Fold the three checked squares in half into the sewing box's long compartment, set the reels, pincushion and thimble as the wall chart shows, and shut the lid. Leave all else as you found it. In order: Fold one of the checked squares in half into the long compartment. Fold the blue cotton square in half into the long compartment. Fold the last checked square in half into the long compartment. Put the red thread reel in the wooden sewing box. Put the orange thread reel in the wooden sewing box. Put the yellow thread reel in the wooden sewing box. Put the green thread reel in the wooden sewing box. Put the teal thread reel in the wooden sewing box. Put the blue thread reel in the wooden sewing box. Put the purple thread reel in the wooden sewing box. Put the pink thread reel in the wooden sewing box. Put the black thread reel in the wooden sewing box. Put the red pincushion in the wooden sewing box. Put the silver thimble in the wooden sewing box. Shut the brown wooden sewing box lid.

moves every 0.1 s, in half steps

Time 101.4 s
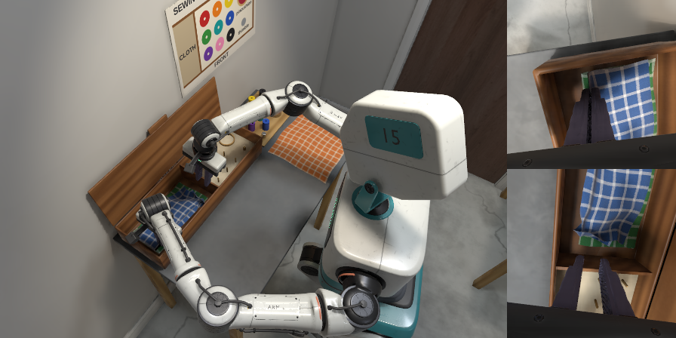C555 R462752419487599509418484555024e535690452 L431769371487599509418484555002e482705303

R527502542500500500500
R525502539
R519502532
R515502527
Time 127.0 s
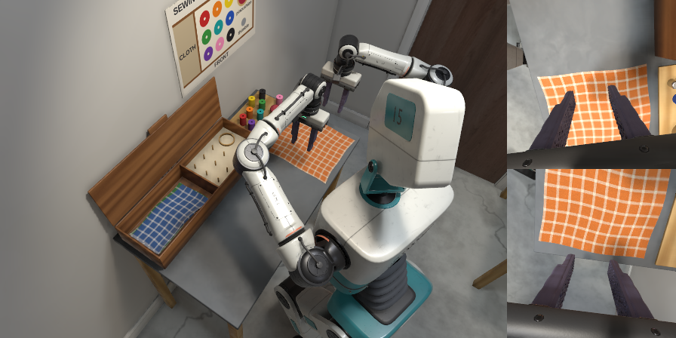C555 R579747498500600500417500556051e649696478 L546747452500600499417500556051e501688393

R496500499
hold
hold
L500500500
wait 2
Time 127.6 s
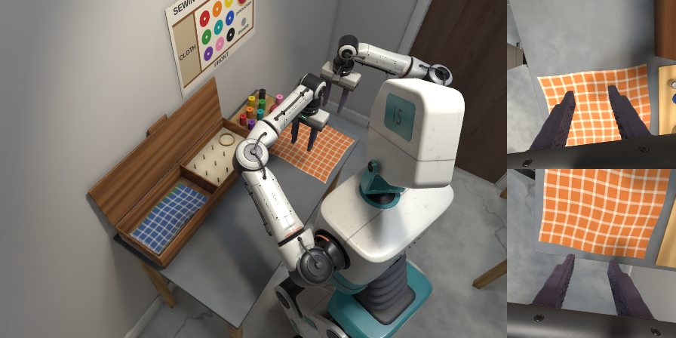C555 R578747498500600500417500556051e649696478 L546747452500600500417500556051e500688393

R500504500 L500504500
R500510500 L500510500
R500516500500502500500 L500514500
R498518499 L500518500500498500500
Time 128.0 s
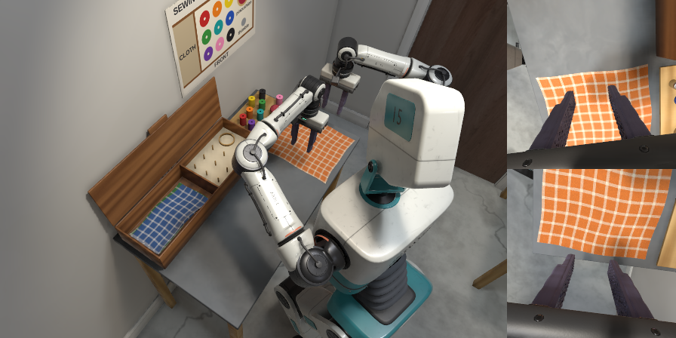C555 R578749498500600500417500556051e649696478 L546749452500600500417500556051e500689393

R498522499500502500500 L500522500
R500526500500504500500 L499524502
R500530500500504500500 L499528502
R498532499500504500500 L502532501500498500500
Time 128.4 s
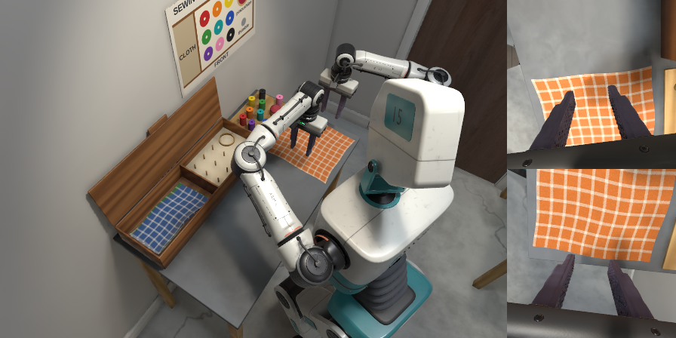C555 R578755497500600500419500558051e650699478 L546755452500600500416500555051e499692394

R498534499 L500536500
R498536499499504502500 L499536502502498501500
R498536499 L499534502
R498534499500502500500 L500532500500498500500
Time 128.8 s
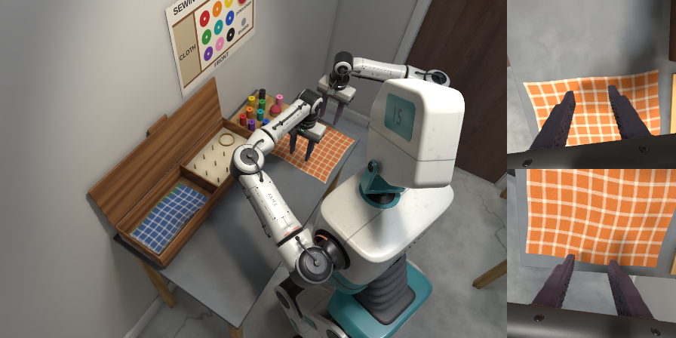C555 R578763497500600500420500560051e650702478 L546763453500600500416500554051e498696395

R500532500500502500500 L500532500e497510501
R500530500 L500530500
R500526500500502500500 L500524500
R500524500 L500522500
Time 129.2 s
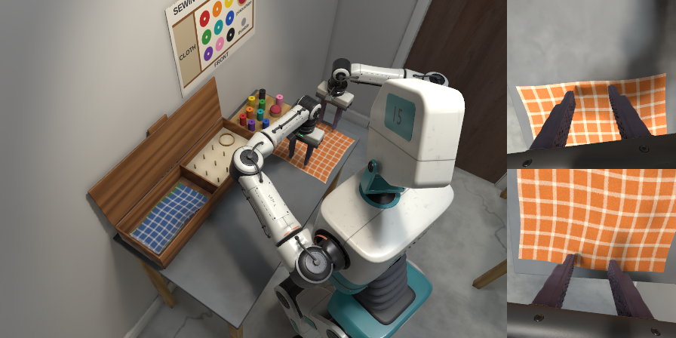C555 R578770497500600500421500562051e651704479 L546769453500600500415500553051e498699395

R500522500 L500522500
R500520500 L500520500
R500516500 L500516500
R500514500 L500514500
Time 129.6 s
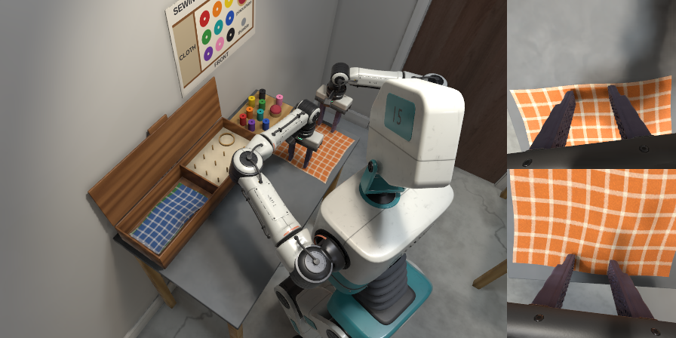C555 R578774497500600500421500562051e651706479 L546773453500600500415500553051e498701395

R500512500 L500512500
R500510500 L500510500
R500506500 L500508500
R500504500
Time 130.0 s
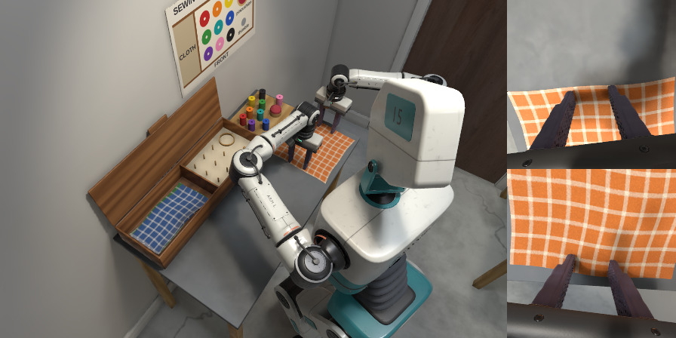C555 R578775497500600500421500562051e651707479 L546775453500600500415500553051e497702396

R500504500 L500504500
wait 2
R500504500500500500497 L500504500500500500497
R500504500500500500496
R500504500500500500508 L500502500
R500504500500500500497 L500502500500500500497
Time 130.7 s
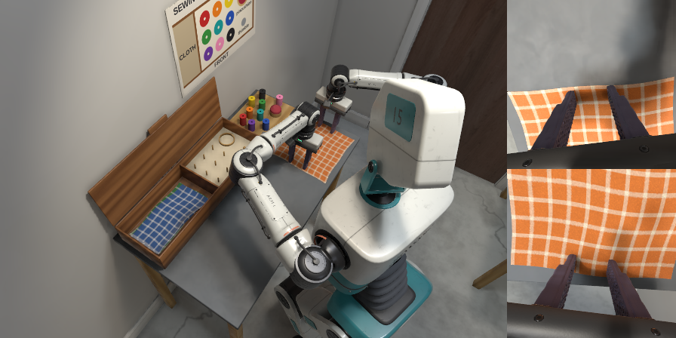C555 R578775497500600500421500562048e651707479 L546775453500600500415500553048e497702396

hold
L499502502500500500497
R500504500500500500496
L500502500500500500497
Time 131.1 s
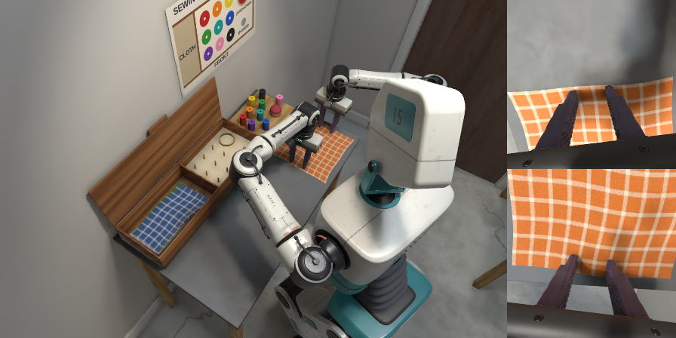C555 R578775497500600500421500562044e651707479 L546775453500600500415500553040e497702396

R500504500500500500497
L500502500500500500497
R499504502500500500497
L499502502500500500497
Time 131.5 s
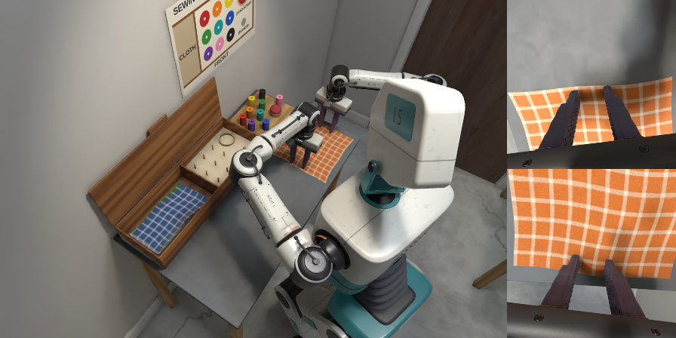C555 R578775497500600500421500562039e651707479 L546775453500600500415500553035e497702395

R500504500500500500497
L500502500500498500497
R500504500500500500497
L499502502500500500497
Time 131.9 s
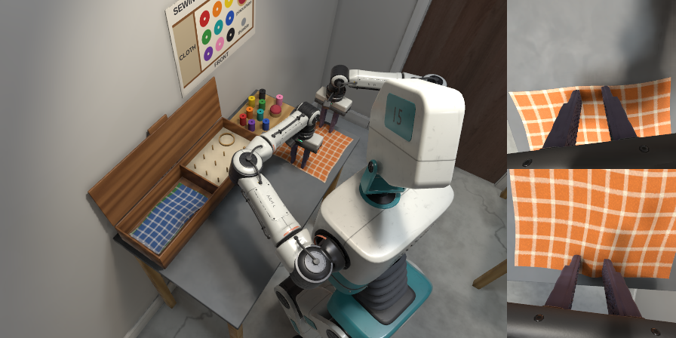C555 R578775497500600500421500562034e651707479 L546775453500600500415500553029e497702395

R500504500500500500497
L500502500500500500497
R499504502499500502497
L500502500500500500497
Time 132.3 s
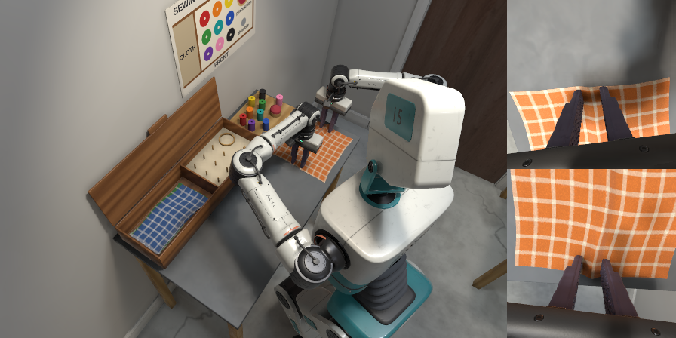C555 R578775497500600500421500562029e651707479 L546775453500600500415500553026e497702395

R500504500500500500497
L499502502500500500497
R499504502500500500497
L500502500498500499497
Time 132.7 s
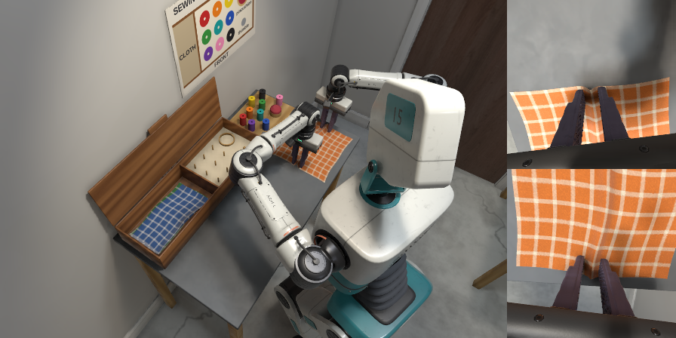C555 R578775497500600500421500562023e651707479 L545775453500600500415500553018e497702395

R500504500500500500497
L500504500500500500497
R500504500500500500497
L501502498500500500497
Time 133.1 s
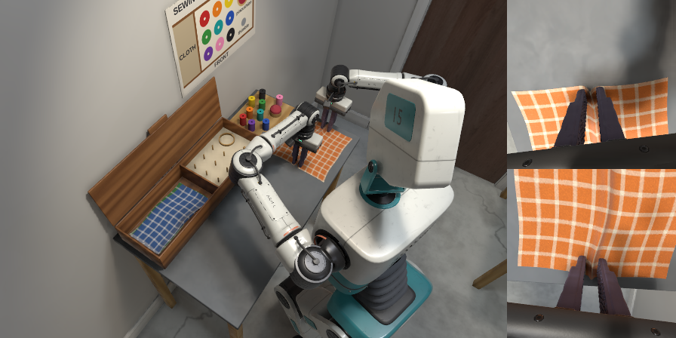C555 R578776497500600500421500562018e651707479 L545775453500600501415500553013e497702395

R499504502500500500497
L501504498498500499497
R500504500500500500497
L500504500500500500497
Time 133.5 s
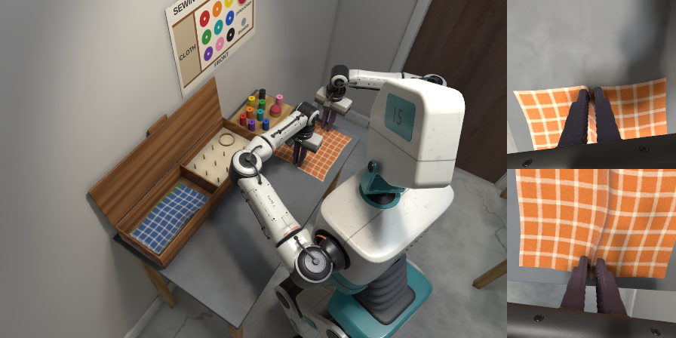C555 R578776497500600500421500562013e651707479 L545775453500600500415500553005e497702395

R500502500500500500497
L501502498498500499497
R500504500500500500497
hold
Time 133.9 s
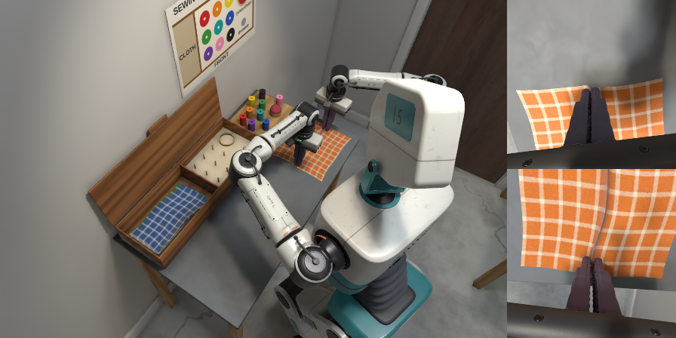C555 R578775497500600500421500562005e651707479 L545775453500600500415500553002e497702395

R500504500500500500497
hold
L500504500499502502508
hold
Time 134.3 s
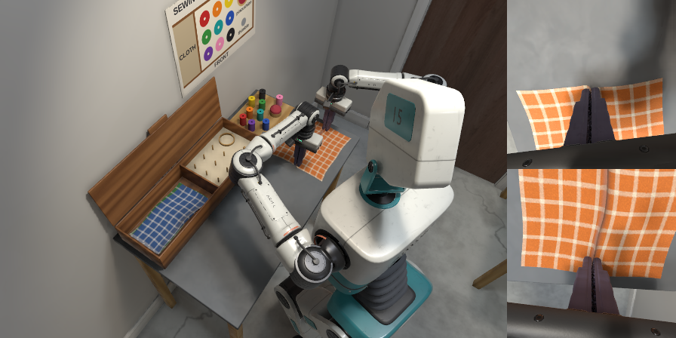C555 R578776497500600500421500562002e651707479 L545775453500600500415500553002e497702395

L501504498500500500500
R500502500500500500508
hold
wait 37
R502498501 L501498498
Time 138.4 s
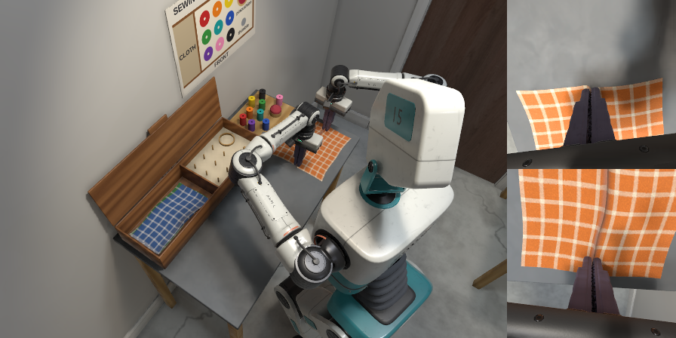C555 R578775497500600500421500562002e651707479 L546775453500600501415500553002e497702395

R499492502 L501492498
R499484502500498500500 L500486500
R500480500e498486499 L500480500
R500476500500498500500 L500474500500502500500e502478497
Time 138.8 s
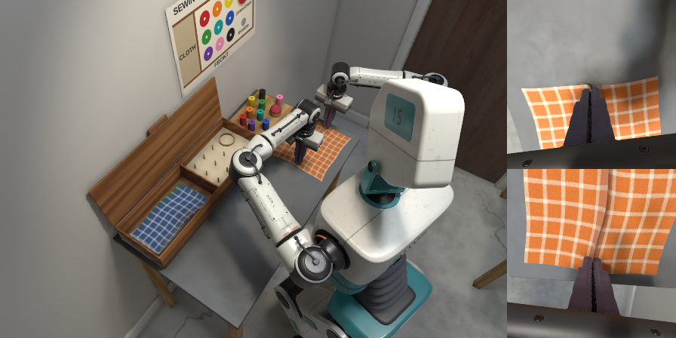C555 R578772497500600500421500561002e651705479 L546772453500600500415500553002e497701395

R499470502500496500500 L500470500e504478498
R499464502500496500500 L501466498500502500500
R499460502500496500500 L501462498
R499456502500496500500 L501456498499502502500
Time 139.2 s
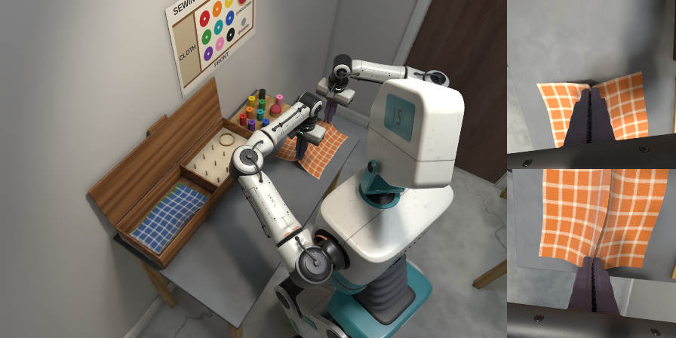C555 R577765497500600500419500558002e650702478 L546765452500600501416500554002e498697394

R497452501500496500500 L501454498
R497450501 L501450498498502499500
R499450502500498500500 L501448498
R500448500 L502450501500502500500
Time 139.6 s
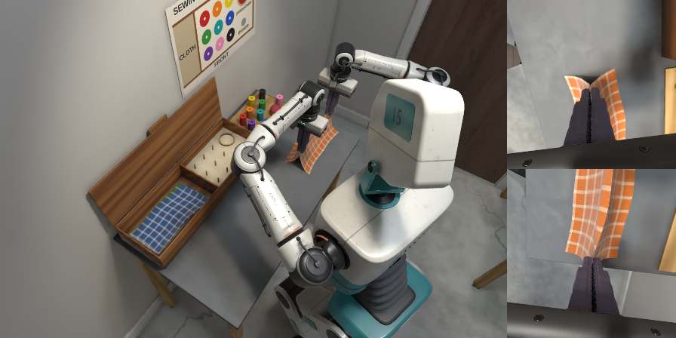C555 R577752498499600500417500556002e649699478 L546752452501600500417500556002e499692394

R500448500498498499500 L502450501e512470496
R500450500 L501450498
R498450499502500501500 L498450499
R498454499 L496452499501500503500
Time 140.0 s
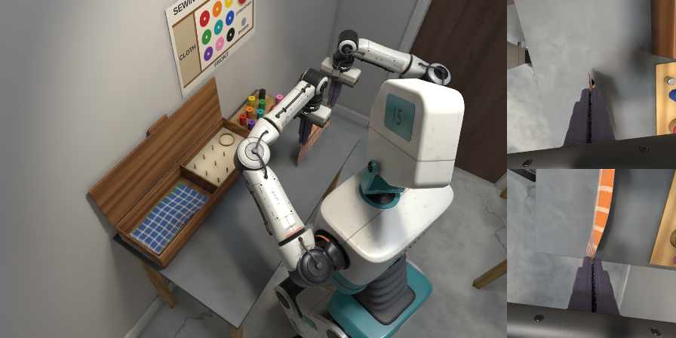C555 R577741497499600500417499556002e647695478 L546741452500600500417500556002e501686393

R497456501502500501500e493476495 L496456499502500504500
R496460499502500501500 L497460498502500504500
R495462497503500502500 L495462497
R494466498502500504500 L494466498502500504500
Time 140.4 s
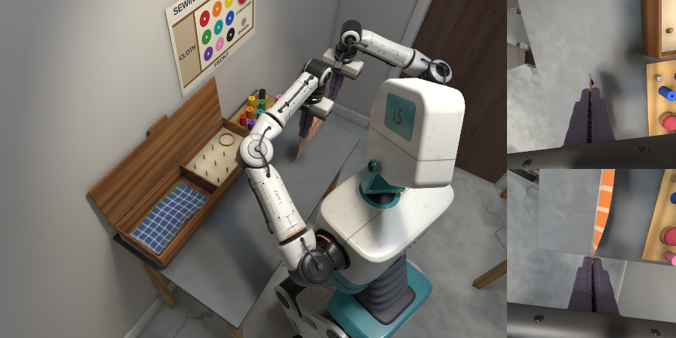C555 R576732497498600502417497556002e646690477 L545732452498600502417497556002e503681392

R494466498502500504500e500480493 L494468498
R497470498502500504500e501476491 L497470498502500504500
R497474498502500504500e501478491 L497474498502500504500
R496478499 L496478499502500504500
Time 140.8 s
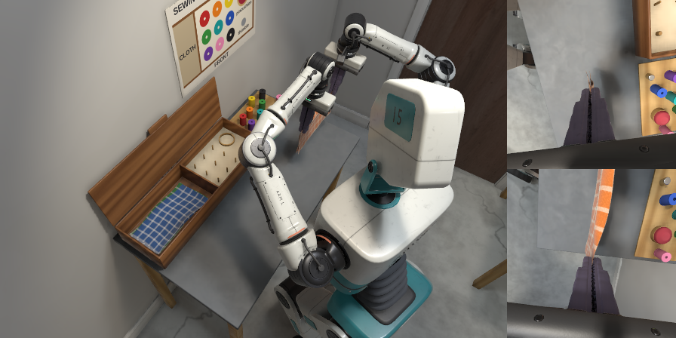C555 R575725497495600503417494556002e646686475 L544725451495600504417494556002e505678391

R496478499503500502500 L496480499
R496482499 L496482499501500503500
R498486499501500503500 L497484498
R498488499 L498488499502500501500
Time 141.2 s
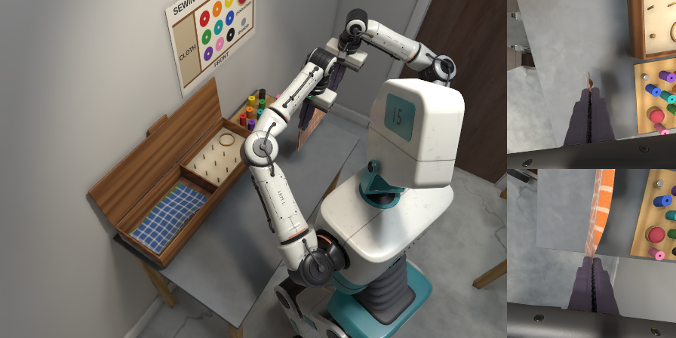C555 R574722496493600504418492556002e645684474 L543721451493600504417492556002e506676390

R498490499502500501500 L498492499502500501500
L498496499
hold
hold
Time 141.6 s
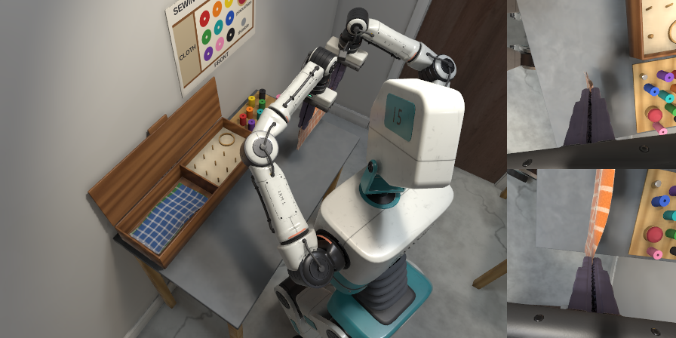C555 R574721496493600505418491556002e645683474 L543721451493600505417491556002e506675390

hold
L500500500
hold
L499500502
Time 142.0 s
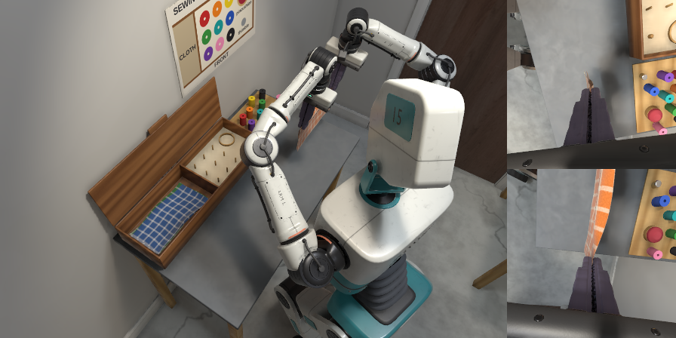C555 R574721496493600505418491556002e645684474 L543721451493600505417491556002e506675390

hold
hold
hold
hold
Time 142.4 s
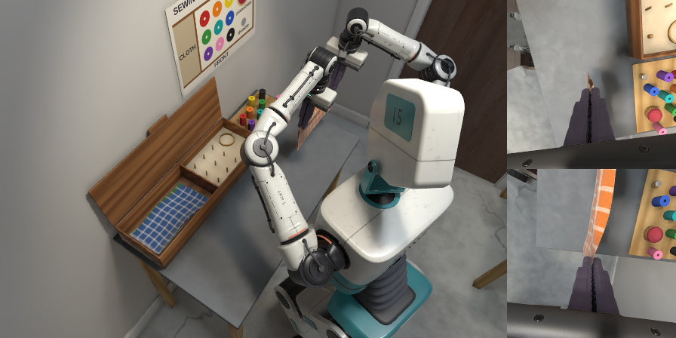C555 R574721496493600505418491556002e645684474 L543721451493600505417491556002e506675390

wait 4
B500500502
B500500511
B500500524
R497500501 L498500499 B500500537
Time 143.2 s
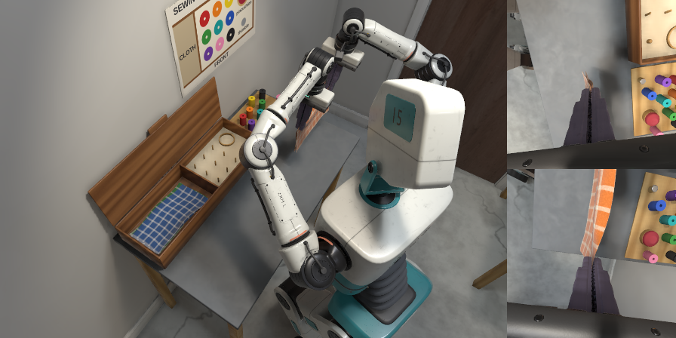C555 R569721496492600505416491553002e641684476 L540721449493600504415491553002e505675387

B500500549
R498500499 L498500499 B500500559
R498500499500498500500 B500500566
L498500499 B500500570
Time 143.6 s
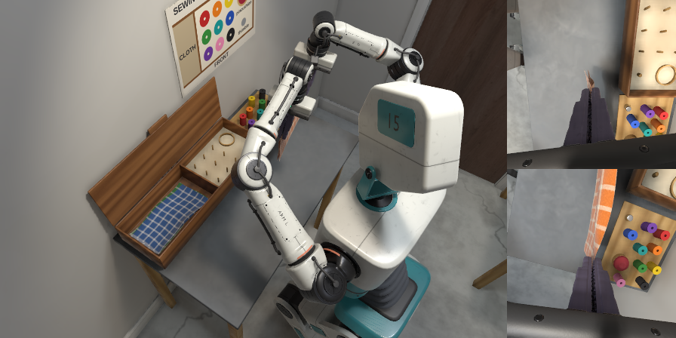C555 R545721489492600503407491537002e619684483 L524721438492600503408491537002e501675371

B500500571
B500500570
B500500565
B500500558
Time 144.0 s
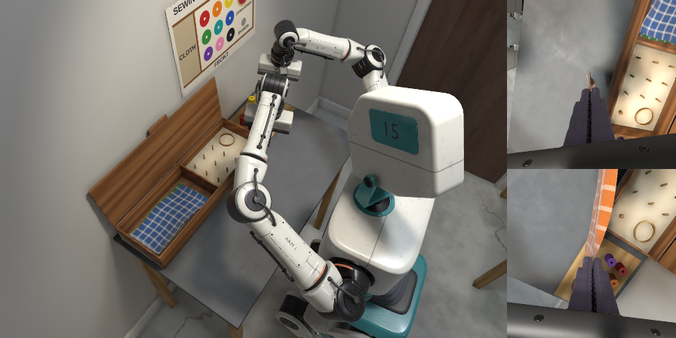C555 R517721476492600501402492516002e591684485 L508721422492600502402492516002e500675350

B500500549
B500500538
B500500525
R502500501 L502498501 B500500511
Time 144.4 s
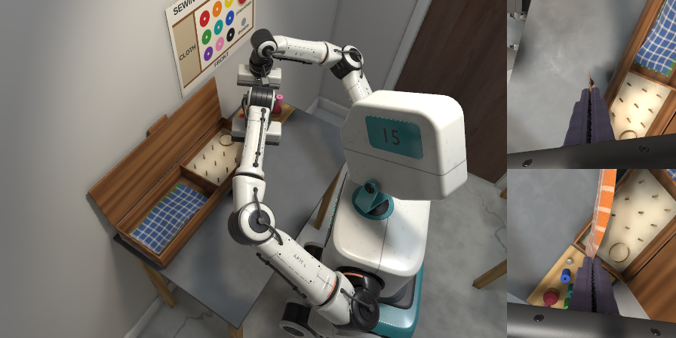C555 R503721466492600501400492503002e575684484 L501721411492600501400492504002e501675339

R503500502
L502500501
R500498500500502500500
hold
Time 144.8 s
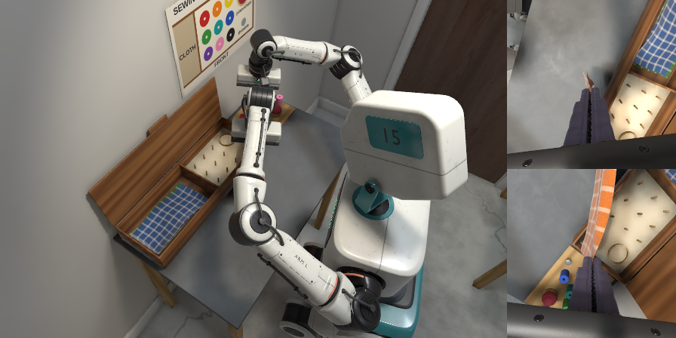C555 R503721466491600500400491504002e575684484 L501721411491600500400491504002e502675339

R500500500 L500500500
hold
hold
hold
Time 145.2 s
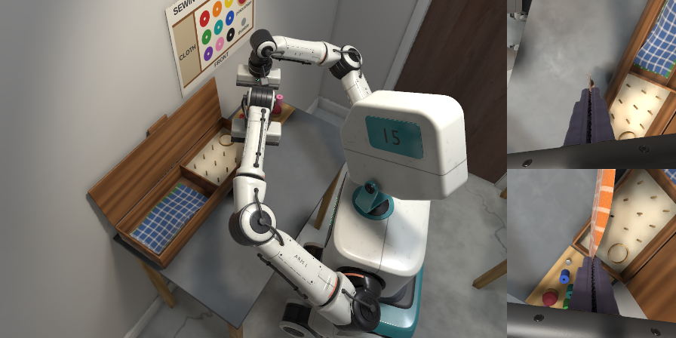C555 R503721466491600501400491504002e575684484 L501721411491600500400491504002e502675339

hold
hold
hold
hold
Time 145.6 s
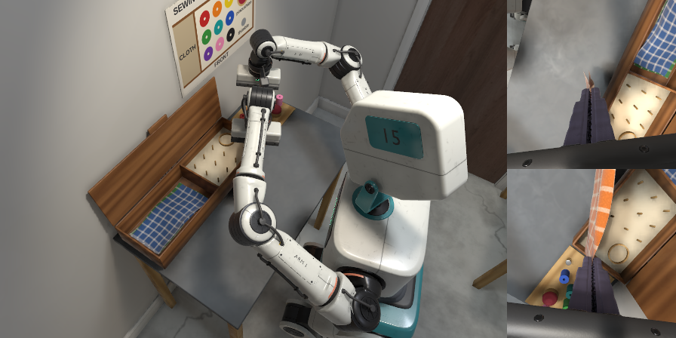C555 R503721466491600500400491504002e575684484 L501721411491600500400491504002e502675339

hold
hold
hold
hold
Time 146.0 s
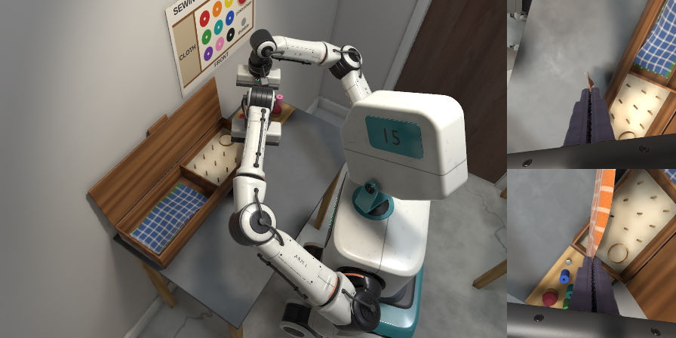C555 R503721466491600500400491504002e575684484 L501721411491600500400491504002e502675339

hold
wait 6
R498500496 L495500497
R496500492500502500500e499490494 L490500493500502500500e498492489
R491500489502504501500e498484492 L487500491502504501500e500486483
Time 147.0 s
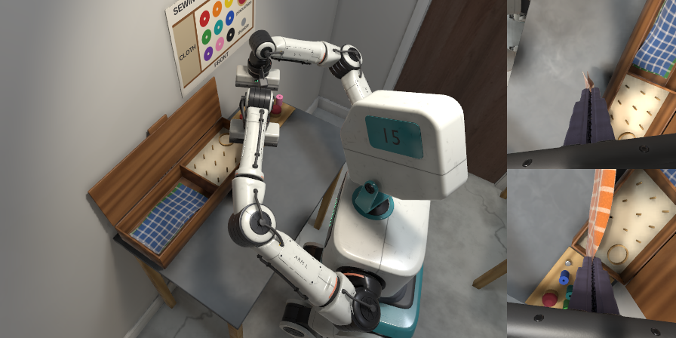C555 R502721465491600501401491505002e575683484 L499721410491600501401491505002e501675338

R490498486502504501500e497486491 L483498489502504501500e497488479
R488498482502504501500e494490491 L477498484502506501500
R485500480501506503500 L472500481502506501500
R483500476502508504500 L469500479502506504500
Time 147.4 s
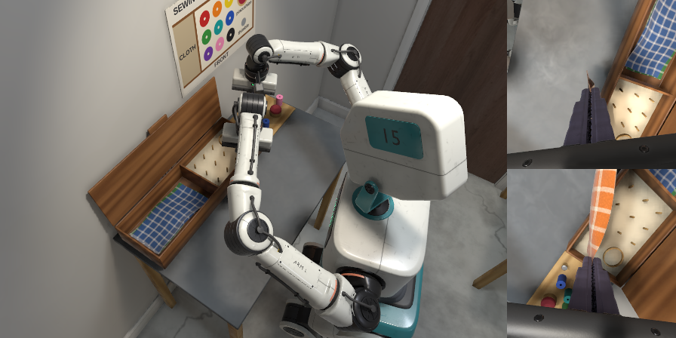C555 R499721460490599502401490509002e573680482 L494720406490599503401490509002e500674333

R479498474502508504500 L466500475502508504500
R477498470502508504500 L463498472503510502500
R475500466503510502500 L457498471502510504500
R473500465502512504500 L452500467502510504500
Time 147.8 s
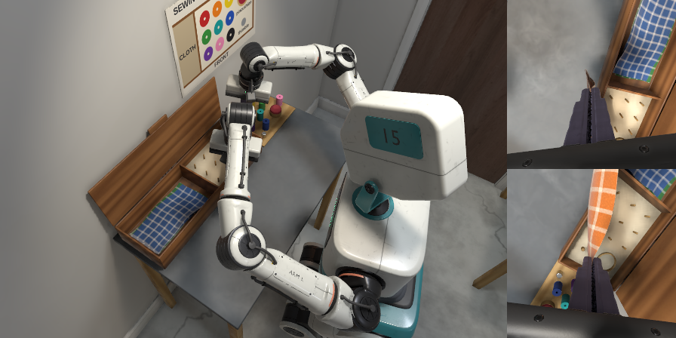C555 R494720453488599506402487516002e568678478 L485720400488599505402487516002e496675326

R473498462502512504500 L449500465502512504500
R469498460504512505500 L446498463502512504500e486506457
R468500459504512505500 L446498463503512507500e489504456
R469500460501512506500 L444498464503512507500e489508459
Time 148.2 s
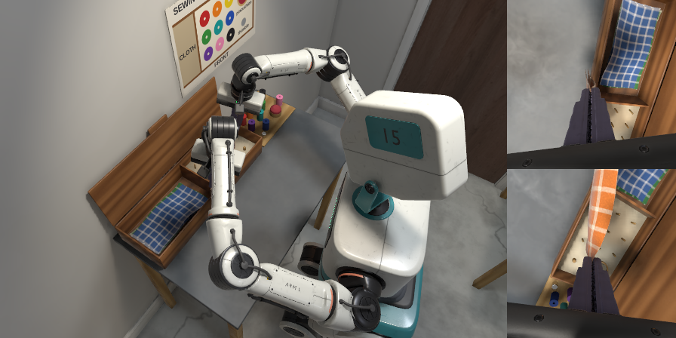C555 R487720444485598509405483525002e562675472 L473720392485598509405483525002e492677316

R468500461501512506500 L445500467501512506500e490510464
R467500460503512507500 L444500469501512506500e493510468
R465500459503512507500 L444502469501512506500
R465500459500514507500 L442502468501514506500
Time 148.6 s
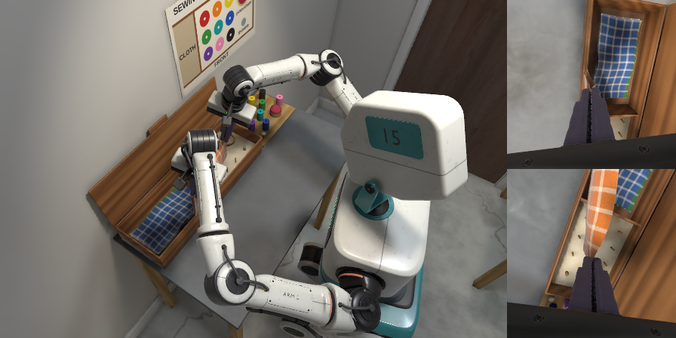C555 R481720437482598512408479533002e555673465 L462720386482598512408480533002e490679309

R465502459500514507500 L443500470502514508500
R467502460500512507500 L443500470502512508500
R467500460500512507500 L443500470500512507500
R464500461500512507500 L443502470500512507500
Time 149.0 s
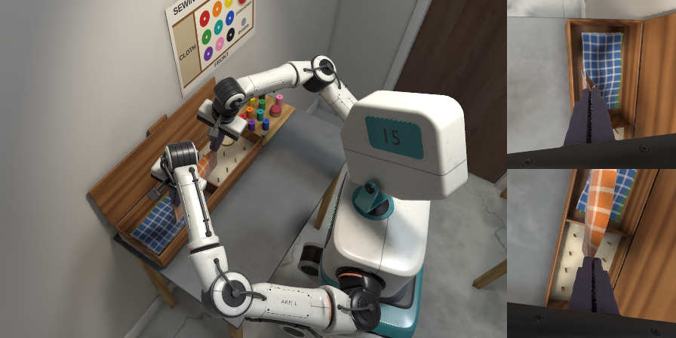C555 R473720428479597514413475542002e549672457 L449720379479597514413475542002e489682304

R464502461500512507500 L442502472500512507500
R463502462500512507500e477494455 L439500473500512507500
R460502466502512508500 L441502477502512508500
R455504477500510510500 L438506484502508511500e498504496
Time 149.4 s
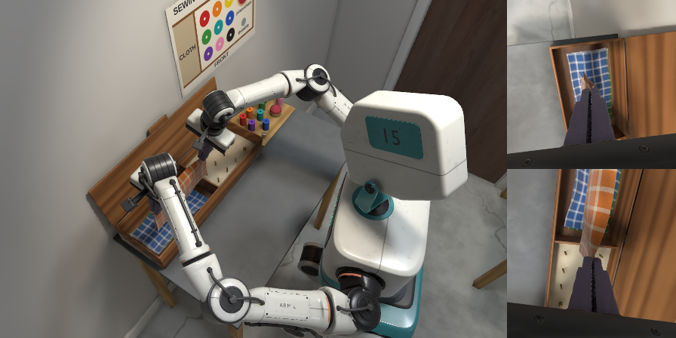C555 R463721418475595517420469551002e543672447 L434721372475595517420469551002e488685302

R449508489503506509500 L437508493503506509500
R446512502505502511500 L441510505503504509500
R446514509505500511500 L442514511505500511500
R448516515504500508500 L447516517506500509500
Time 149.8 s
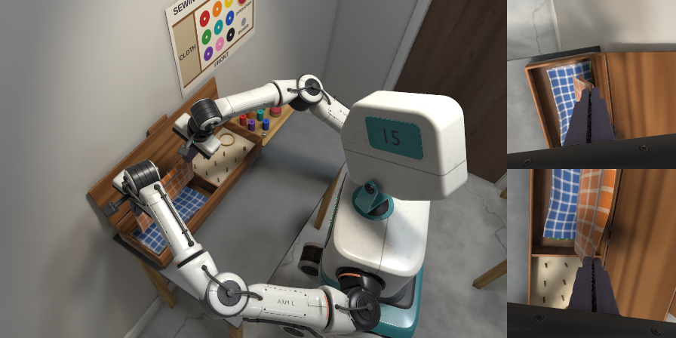C555 R451723419469593521423463551002e538675441 L421724374469593521423463552002e487687305

R452520518504500508500 L452520518504500508500
R459526518 L459524518503500507500
R466530518502500504500 L467528516
R472530517502500504500 L472530517502500504500
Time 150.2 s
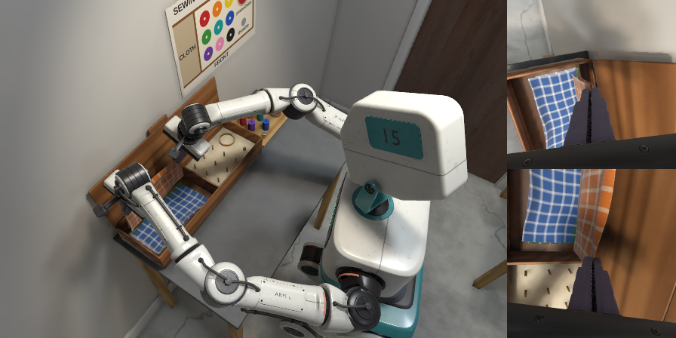C555 R443730423466591522424459551002e534680437 L412729378466591523424459551002e486690312

R475530515 L474530516
R479528513 L479528513
R483530510 L485530511
R487528508502500501500 L487528508
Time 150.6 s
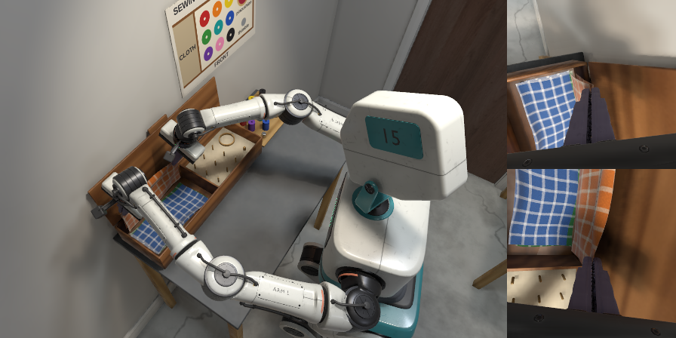C555 R439735426465591523424458550002e532684436 L408735380465591523425458551002e485694316

R491526506 L491526506
R495524504 L495524504
R496522502 L496522502502500501500
R496518502 L496520502
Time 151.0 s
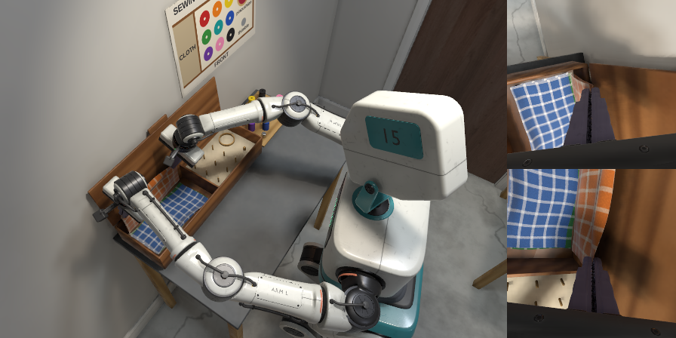C555 R437742427465591523424458550002e531687437 L406742381465591524425457551002e485697317

R498516503 L497516501
R499512502 L499512502
R499510502 L499510502
hold
